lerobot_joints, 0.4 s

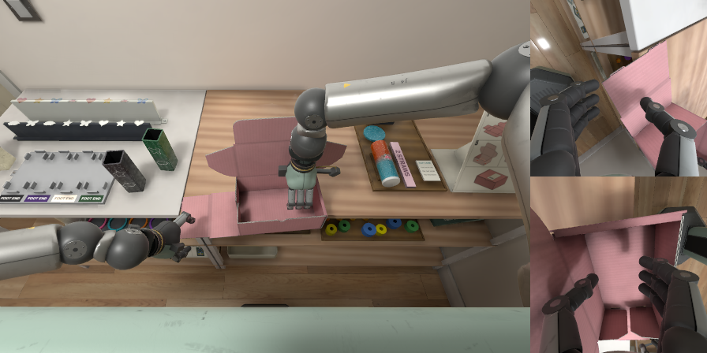R joints 93 23 -113 105 -68 -5 -11, 479 -89 958, 4 0 -100, -100 -4 -4, 59, tips 0 -39 145, 23 38 147, 0 38 147, -23 38 147. L joints 43 74 -92 134 -20 -49 -94, 375 234 892, 45 -16 -88, 80 -37 48, 60, tips 0 41 145, 23 -36 147, 0 -37 147, -23 -36 147. Torso joints 850. Base. Head 0 56. Camera 125 3 1565, 56 0 -83, 0 -100 0
{"right_j1.pos": 93.4, "right_j2.pos": 22.9, "right_j3.pos": -112.6, "right_j4.pos": 105.0, "right_j5.pos": -68.4, "right_j6.pos": -4.9, "right_j7.pos": -11.3, "right_grip.pos": 47, "right_thumb_x.pos": 0.0, "right_thumb_y.pos": -39.4, "right_thumb_z.pos": 144.9, "right_index_x.pos": 23.0, "right_index_y.pos": 37.6, "right_index_z.pos": 146.5, "right_middle_x.pos": 0.0, "right_middle_y.pos": 37.7, "right_middle_z.pos": 146.7, "right_ring_x.pos": -23.0, "right_ring_y.pos": 37.7, "right_ring_z.pos": 146.5, "left_j1.pos": 43.0, "left_j2.pos": 73.7, "left_j3.pos": -92.3, "left_j4.pos": 133.8, "left_j5.pos": -19.9, "left_j6.pos": -48.7, "left_j7.pos": -94.1, "left_grip.pos": 48, "left_thumb_x.pos": 0.0, "left_thumb_y.pos": 41.5, "left_thumb_z.pos": 144.9, "left_index_x.pos": 23.0, "left_index_y.pos": -36.2, "left_index_z.pos": 146.6, "left_middle_x.pos": 0.0, "left_middle_y.pos": -36.6, "left_middle_z.pos": 146.7, "left_ring_x.pos": -23.0, "left_ring_y.pos": -36.2, "left_ring_z.pos": 146.5, "t1.pos": 850.0, "forward.pos": 0.0, "left.pos": 0.0, "turn_left.pos": 0.0, "pan.pos": 0.0, "tilt.pos": 55.9}

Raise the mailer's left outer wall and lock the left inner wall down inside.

{"right_j1.pos": 84.5, "right_j2.pos": 19.8, "right_j3.pos": -114.0, "right_j4.pos": 95.1, "right_j5.pos": -64.8, "right_j6.pos": -8.0, "right_j7.pos": -16.4, "right_grip.pos": 48, "right_thumb_x.pos": 0.0, "right_thumb_y.pos": -39.8, "right_thumb_z.pos": 144.9, "right_index_x.pos": 23.0, "right_index_y.pos": 37.6, "right_index_z.pos": 146.5, "right_middle_x.pos": 0.0, "right_middle_y.pos": 37.7, "right_middle_z.pos": 146.8, "right_ring_x.pos": -23.0, "right_ring_y.pos": 38.1, "right_ring_z.pos": 146.6, "left_j1.pos": 36.8, "left_j2.pos": 72.6, "left_j3.pos": -98.3, "left_j4.pos": 135.3, "left_j5.pos": 4.6, "left_j6.pos": -60.6, "left_j7.pos": -120.0, "left_grip.pos": 48, "left_thumb_x.pos": 0.0, "left_thumb_y.pos": 40.0, "left_thumb_z.pos": 144.8, "left_index_x.pos": 23.0, "left_index_y.pos": -37.3, "left_index_z.pos": 146.8, "left_middle_x.pos": 0.0, "left_middle_y.pos": -38.0, "left_middle_z.pos": 146.9, "left_ring_x.pos": -23.0, "left_ring_y.pos": -37.4, "left_ring_z.pos": 146.8, "t1.pos": 847.9, "forward.pos": 0.0, "left.pos": -0.1, "turn_left.pos": 0.0, "pan.pos": 0.1, "tilt.pos": 55.9}
